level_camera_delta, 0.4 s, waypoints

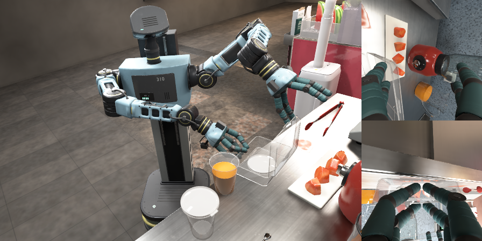R 148 571 703, 78 50 -38, 44 0 90, 2, tips 19 -9 131, 19 9 131, -19 9 131, -19 -9 131. L 317 393 652, 59 62 -52, 46 -79 -41, 112, tips 19 66 131, 19 -66 131, -19 -66 131, -19 66 131. Camera 1510, -5 52 85, 99 10 0

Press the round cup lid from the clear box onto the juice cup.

R497497502499500499499t500500499i500500500m500501501r500500500 L490499508500500500498t500495500i500505500m500505500r500495500
